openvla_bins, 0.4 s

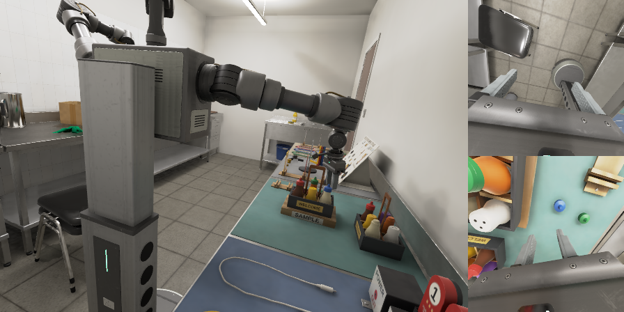R 439 129 1043, 0 96 27, -9 -27 96, 41. L -597 -341 1288, -10 96 26, 94 18 -30, 110. Base. Camera 462, 10 -96 -27

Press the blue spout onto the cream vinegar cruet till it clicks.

105 149 165 128 117 126 112 128 128 128 128 128 128 255 128 128 128
